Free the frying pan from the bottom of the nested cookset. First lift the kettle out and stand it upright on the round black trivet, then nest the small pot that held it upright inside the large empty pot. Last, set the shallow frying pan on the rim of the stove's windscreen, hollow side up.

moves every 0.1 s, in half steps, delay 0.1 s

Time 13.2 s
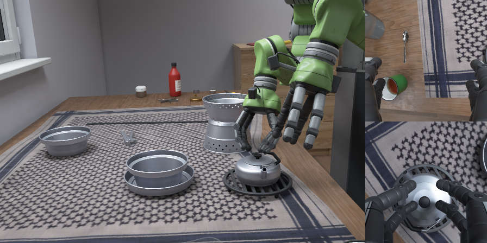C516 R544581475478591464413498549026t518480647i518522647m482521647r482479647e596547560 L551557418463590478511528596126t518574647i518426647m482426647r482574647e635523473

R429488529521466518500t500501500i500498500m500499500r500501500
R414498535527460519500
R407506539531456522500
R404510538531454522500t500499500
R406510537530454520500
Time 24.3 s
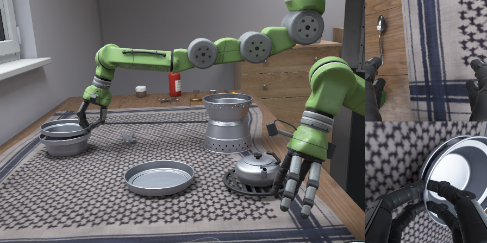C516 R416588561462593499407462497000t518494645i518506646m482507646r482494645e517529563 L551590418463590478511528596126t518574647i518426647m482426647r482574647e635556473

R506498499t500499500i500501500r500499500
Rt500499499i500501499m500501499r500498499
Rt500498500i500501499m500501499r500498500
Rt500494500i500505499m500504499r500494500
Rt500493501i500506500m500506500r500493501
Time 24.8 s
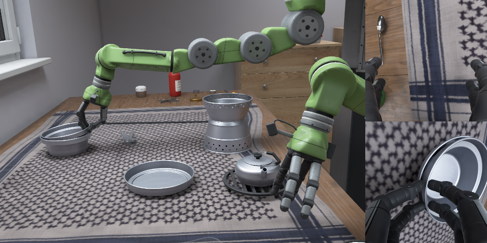C516 R416588561462593499407462497003t518491646i518510646m482510646r482491645e517529563 L551590418463590478511528596126t518574647i518426647m482426647r482574647e635556473

Rr500495501
Rm500503501
hold
hold
R504494500 L503496501
R504486500e497486499 L503488501e496488497
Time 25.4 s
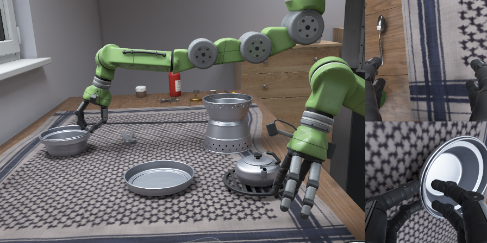C516 R416588561462593499408462497015t518485646i518515646m482516647r482485647e517529563 L551590418463590478511528596126t518574647i518426647m482426647r482574647e635556473

R505476502e499476498 L503478501e496478497
R505466502e499466498 L503468501e496468497
R507458501e499460498 L503460501e496460497
R506448499e499454498 L503450501e496454497
R504444500e499450498 L503446501e495450496
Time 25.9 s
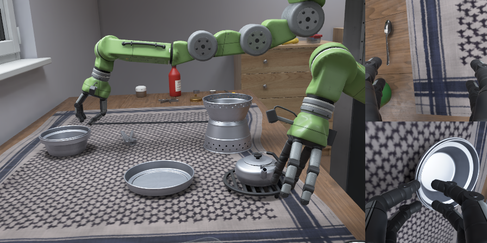C516 R416580561462592499408462497015t518484646i518515646m482516647r482485647e517523563 L550582418463590478511528596126t518574647i518426647m482426647r482574647e635550473

R505448502e497450499 L503450501e496452497
R505454502e499452498 L504454500e496456497
R506456499e499454498 L503456498e496458497
R506456499e499456498 L502458499e496456497
R506456499e499456498 L503458501e496456497
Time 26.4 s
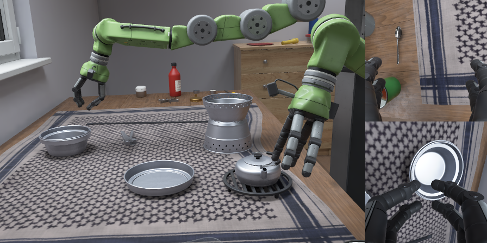C516 R416567561462592499408462497015t518484646i518515646m482516647r482485647e517511563 L550569418463590478511528596126t518574647i518426647m482426647r482574647e635537473

R505454502e497454499 L503456501e497458499
R505456502e497456499 L503458501e496458497
R505458502e499456498 L503460501e496460497
R506458499e499456498 L504458500e496460497
R506456499e499456498 L504458500e496458497
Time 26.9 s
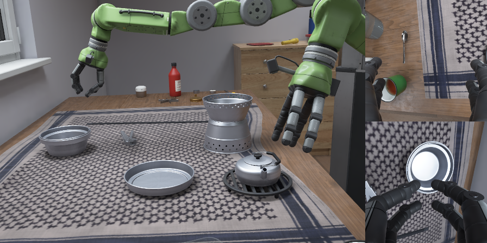C516 R416555561462592499408462497015t518484646i518515646m482516647r482485647e517499563 L550558418464590478511528596126t518574647i518426647m482426647r482574647e635526473

R506458499e499456498 L503460501e497458499
R505456502e497454499 L503458501e496458497
R505456502e497456499 L503458501e496458497
R507460501e499458498 L504462500e496460497
R506458499e499456498 L504460500e496458497
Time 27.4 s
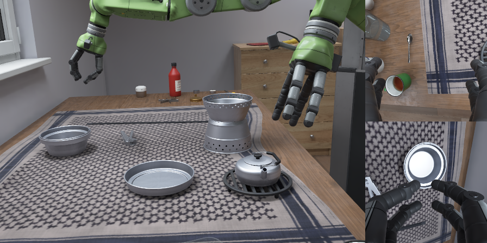C516 R416544561462593499408462497015t518484646i518515646m482516647r482485647e517488564 L550546418464590478511527596126t518574647i518426647m482426647r482574647e635514473

R506458499e497456499 L503460501e496460497
R504464500e497460499 L503470501e497464499
R507478501e497470499 L503480501e497474499
L504490500
hold
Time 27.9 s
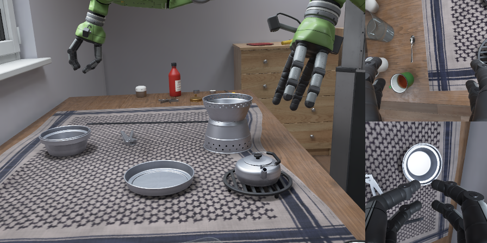C516 R416536561462593499407462497015t518484646i518515646m482516647r482485647e517478563 L550539418464590478511527596126t518574647i518426647m482426647r482574647e635505473

hold
L502496499
R504494500
R506496499t500497500i500503500m500502500r500497500
R515502494m500503500
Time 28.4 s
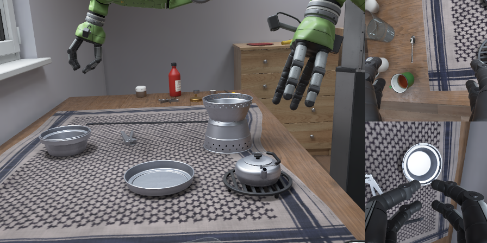C516 R416537561462593499408462497015t518484646i518516646m482516647r482485647e517478563 L550539418464590478511528596126t518574647i518426647m482426647r482574647e635505473

R524508486500496500500r500497500
R539520476500492500500m500501500
R554528465500490500500
R569538456501488497500
R578544447501488497500
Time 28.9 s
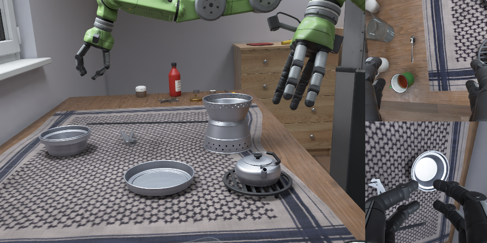C516 R425542554462593497408462492021t518482646i518518646m482518647r482482647e524492562 L550539418464590478511528596126t518574647i518426647m482426647r482574647e635505473

R580548443501486497500
R581548445499484498500e559574483 Le496498497
R580550446499484498500e562568483
R580552443501486497500e562558483
R579548444501486497500e562548483
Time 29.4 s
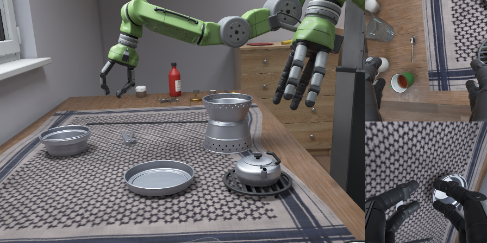C516 R446556539464593493409463479021t518482646i518518646m482518647r482482647e541513557 L550539418463590478511528596126t518574647i518426647m482426647r482574647e635505473

R580548446499484498500e562546488
R580548446499484498500e563542490
R580548443499486498500e561538493
R579548444499486498500e559536494
R577548445499484498500e558532497
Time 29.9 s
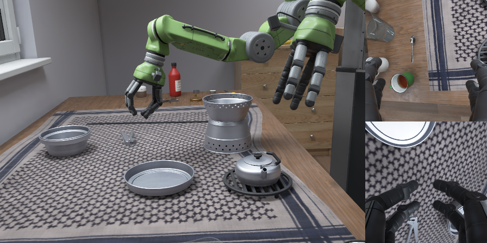C516 R468569524466593488413464467021t518482646i518518646m482518647r482482647e559526554 L551539418463590478511528596126t518574647i518426647m482426647r482574647e635504473

R577548445500484500500e556528498
R580548446500486500500e555526499
R580548446499486498500
R577548445497484499500
R569542452498486501500
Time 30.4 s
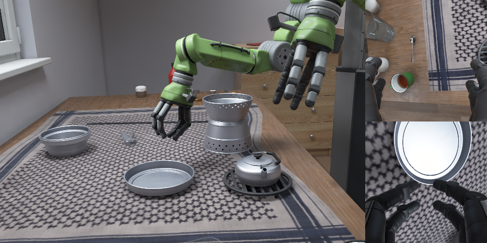C516 R489583508469593483418464455021t518482646i518518646m482518647r482482647e575534554 L551539418463590478511528596126t518574647i518426647m482426647r482574647e635505473

R560536459500488500500
R543526471499492498500
R529516482
R515506489498498501500
hold
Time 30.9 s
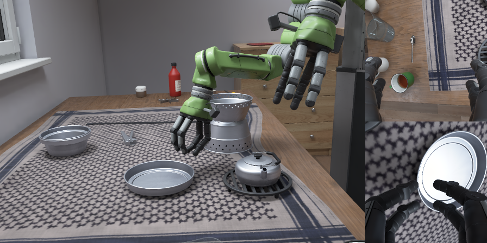C516 R501591500470593480422464449021t518482646i518518646m482518647r482482647e584537555 L551539418463590478511528596126t518574647i518426647m482426647r482574647e635505473

R503500501
hold
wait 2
R501498502
R499498503
hold
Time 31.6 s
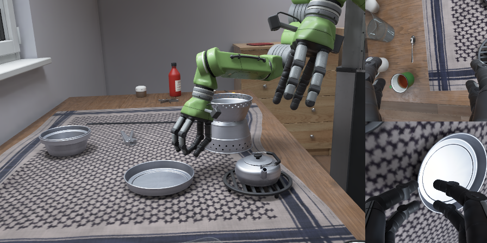C516 R501591500470593480422464448021t518482646i518518646m482518647r482482647e584537555 L551539418463590478511528596126t518574647i518426647m482426647r482574647e635505473

hold
hold
R501508502
R501518502
R503528501
R502536499
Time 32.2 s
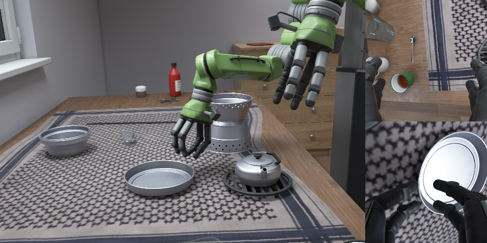C516 R501593500470593480422464448021t518482646i518518646m482518647r482482647e584537555 L551539418463590478511528596126t518574647i518426647m482426647r482574647e635505473

R502538499
R503532501t500502500i500498500m500497500r500503500
R504522503t500504500i500496500m500495500r500505500
R501510502t500504500m500495500r500505500
Rt500504500i500496500m500496500r500504500
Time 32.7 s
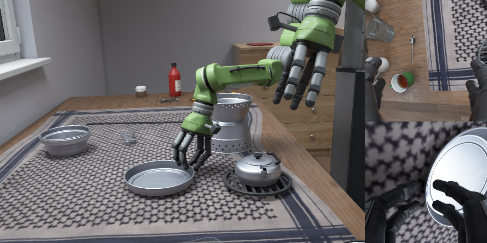C516 R501602500470593480422464448017t518483646i518517646m482516647r482484647e584538555 L551539418463590478511528596126t518574647i518426647m482426647r482574647e635505473

Rt500503499i500496499m500495498r500505498
R503500501t500508497i500488496m500487495r500513495
Rt500504500i500497500m500496500r500504500
Ri500498502m500504502r500498502
Rt500501500i500497499m500496499r500504499
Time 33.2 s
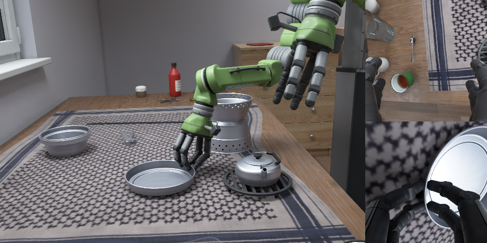C516 R501603500470593480422464448002t518491645i518509645m482508645r482492645e584538555 L551539418463590478511528596126t518574647i518426647m482426647r482574647e635505473

Rt500511494i500482491m500481490r500518490
Rt500522488i500468480m500467480r500533480
Rt500523487i500467479m500467479r500534478
hold
Rm500467479r500532479
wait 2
R503494501
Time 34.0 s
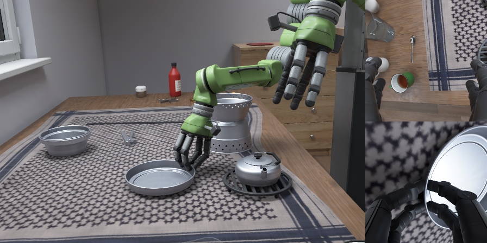C516 R501603500470593480422464448000t519494644i518506645m482506645r482494645e584538555 L551539418463590478511528596126t518574647i518426647m482426647r482574647e635505473

R501488502
R499474507500498500500
R495460516500496500500
R491448533500494500500
R488440548500492500500t499519488i500467477m500466476
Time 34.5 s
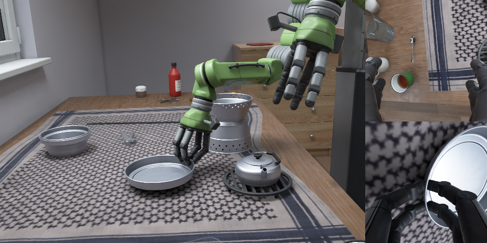C516 R500598501470593480423464447000t519495644i518507645m482507645r482495644e584538556 L551539418463590478511527596126t518574647i518426647m482426647r482574647e635505473

R482434561498490501500
R481434573500488500500
R485434580500486500500t499517490i500465476r500530480
R490434579500486500500
R497436580501486502500
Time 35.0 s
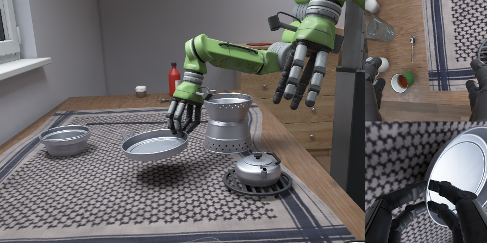C516 R496581519473593476429464440000t519496643i518508646m482507646r482495644e584535560 L551539418463590478511527596126t518574647i518426647m482426647r482574647e635505473

R504434580501486502500
R511434581502486499500
R516436581502486499500
R522442580500486500500
R531450579500486500500
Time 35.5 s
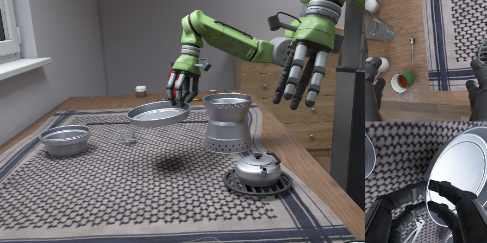C516 R497564540476593473438464430000t519496643i518508646m482507646r482495644e584531564 L551539418463590478511527596126t518574647i518426647m482426647r482574647e635504473

R544462578500486500500
R555476577500484500500t499516491i500465475m500465475r500530481
R566488573502484499500
R576494570502486499500
R584500563499486498500
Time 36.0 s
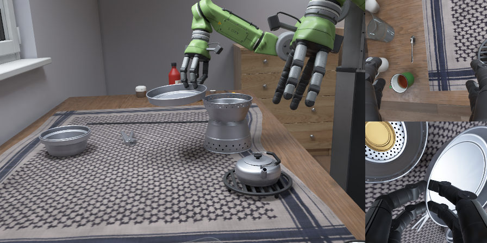C516 R509555561479593470448464422000t519496643i518508646m482507646r482495644e592527567 L550539418463590478511527596126t518574647i518426647m482426647r482574647e635504473

R588500554499486498500
R593500546502486499500e557472475 Le499502498
R593500539501486497500
R587502529499488498500
R575502522499490498500
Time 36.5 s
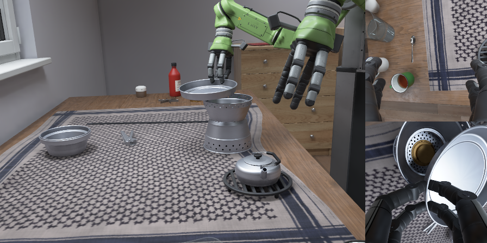C516 R533555576484593468459464416000t519496643i518507646m482507646r482495644e607522562 L551538418463590478511528596126t518574647i518426647m482426647r482574647e635505473

R554500515499492498500
R537500509499494498500i500465474m500465474
R518500504
hold
hold
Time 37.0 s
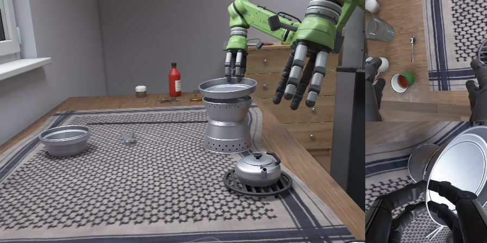C516 R545555579486593467464464414000t519496643i518507646m482507646r482495644e613518556 L551539418463590478511527596126t518574647i518426647m482426647r482574647e635505473

R503500501
hold
hold
R503500501t499516492i501464473m501464473r501529482
hold
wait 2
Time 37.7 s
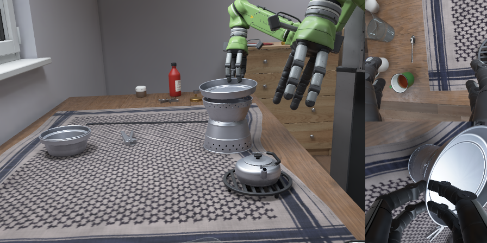C516 R545555579486593467464464414000t519495644i518507646m482507646r482495644e613518556 L551539418463590478511528596126t518574647i518426647m482426647r482574647e635505473

R503510501496500505500
R503520501492500509500
R501524502492500509500
R501524502492500507500
R501516502
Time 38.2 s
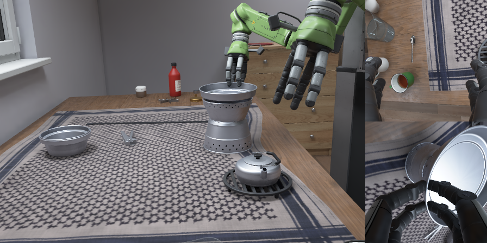C516 R545560579482591462466458416000t519495644i518507646m482507646r482495644e613522554 L551539418463590478511527596126t518574647i518426647m482426647r482574647e635505473

R503508501t500512494i501471481m501471481r501523488
Rt500504498i500489495m500489495r500508497
R502500499t500499500i500501500m500501500r500499500
Rt500499500i500501500m500501500
Rt500498500i500501500m500501500r500498500
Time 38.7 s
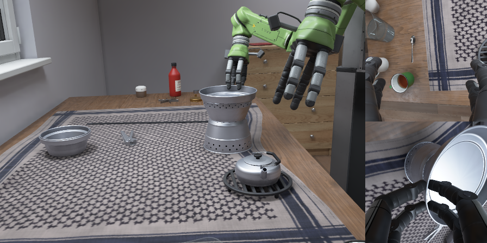C516 R545562579481590461466457416000t519494644i518509647m482509647r482494645e613523554 L551539418463590478511528596126t518574647i518426647m482426647r482574647e635505473

Rt500498500i500501499m500501499r500498500
Rt500494500i500505499m500505499r500495500
Rt500493502i500506500m500506500r500493501
hold
Rt500496502
Rr500498501
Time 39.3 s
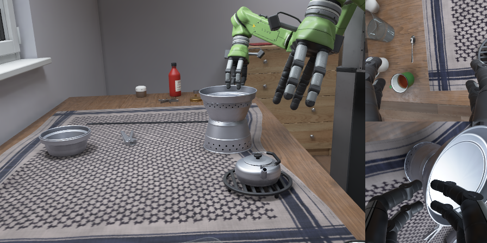C516 R545562579481590461466457416013t519486646i518515646m482515646r482487646e613523554 L551539418463590478511528596126t518574647i518426647m482426647r482574647e635505473

hold
Rr500499501
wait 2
R504488503
R505476504503502501500t500497500i500503500m500503500r500497500
R506462510510508501500t500492500i500508500m500509500r500492500
R512452516518516504500t500489500i500511500m500511500r500489500
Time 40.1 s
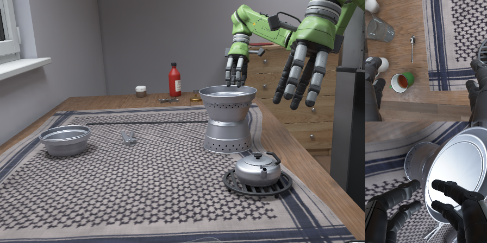C516 R545559579480590462466457416017t519484647i518516646m482516646r482484647e613522553 L551539418463590478511528596126t518574647i518426647m482426647r482574647e635505473

R519444526532528507500
R524440535541538511500
R525448536542540513500
R522458536539538512500
R516468528529528511500
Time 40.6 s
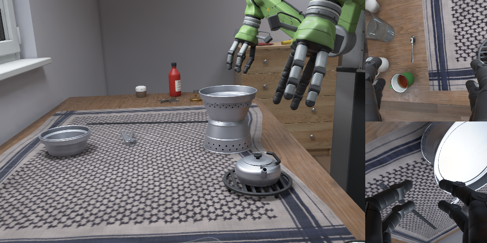C516 R550545588467594497445479419038t519473647i518527646m482527646r482473647e622524547 L551539418463590478511528596126t518574647i518426647m482426647r482574647e635505473

R509478520520518507500e520520507 Le500498500
R504490511
R503498505503502501500
hold
hold
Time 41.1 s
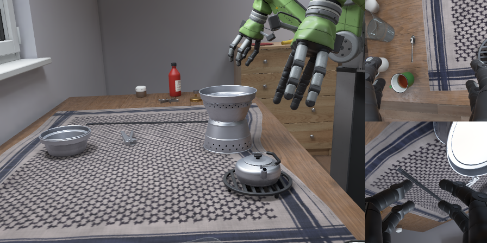C516 R552540593463591518434488426039t519473647i518527646m482527646r482473647e628528547 L551539418463590478511528596126t518574647i518426647m482426647r482574647e635504473

hold
hold
hold
hold
hold
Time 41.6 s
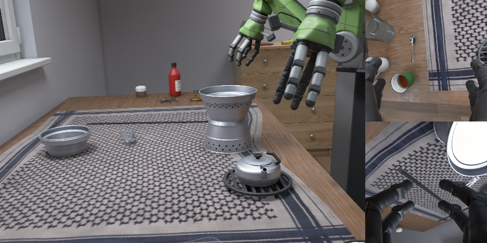C516 R552540593463591518434488426039t519473647i518527646m482527646r482473647e628528547 L551539418463590478511527596126t518574647i518426647m482426647r482574647e635505473

hold
hold
hold
hold
hold
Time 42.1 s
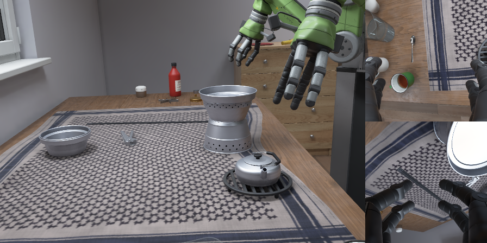C516 R552540593463591518434488426039t519473647i518527646m482527646r482473647e628528547 L551539418463590478511527596126t518574647i518426647m482426647r482574647e635505473

done
